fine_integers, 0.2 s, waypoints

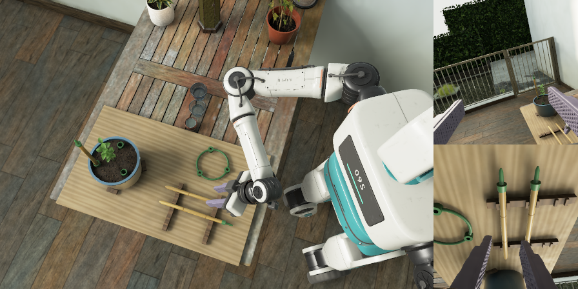R 463 -124 114, 49 -26 -83, 65 75 15, 43. L 303 315 567, 77 -63 -11, -64 -76 -11, 128. Base. Camera 519 158 1285, -8 -36 -93, -97 24 0
46298,-12351,11355,9385,23699,-880,4331,30347,31518,56726,19291,-8064,18052,12800,0,0,0

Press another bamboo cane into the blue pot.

45624,-11901,8449,7521,24319,-1968,4331,30362,31511,56758,19280,-8069,18053,12800,-3,0,-1
